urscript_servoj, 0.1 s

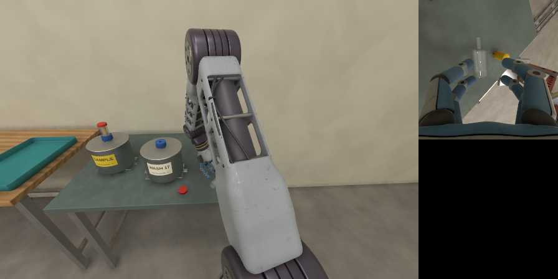R joints 25 41 106 -23 55 161, 694 -266 75, -41 -16 -90, -89 -16 44, 49, tips 18 -33 147, 18 32 147, -18 32 146, -18 -32 147. Torso joints 358. Base. Head -42 31. Camera 297 130 613, 64 -57 -52, -67 -75 0
servoj([0.4278, 0.7133, 1.8473, -0.3951, 0.9527, 2.8044])
rq_move(156)
set_thumb([0.018, -0.033, 0.147])
set_index([0.018, 0.032, 0.147])
set_middle([-0.018, 0.032, 0.146])
set_ring([-0.018, -0.032, 0.147])
set_torso([0.358])
set_base([0.000, 0.000, 0.0000])
set_head([-0.7295, 0.5423])

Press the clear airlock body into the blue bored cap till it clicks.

servoj([0.4257, 0.7423, 1.8429, -0.3967, 0.9322, 2.8227])
set_index([0.018, 0.033, 0.147])
set_middle([-0.018, 0.033, 0.147])
set_ring([-0.018, -0.033, 0.147])
set_head([-0.7273, 0.5427])
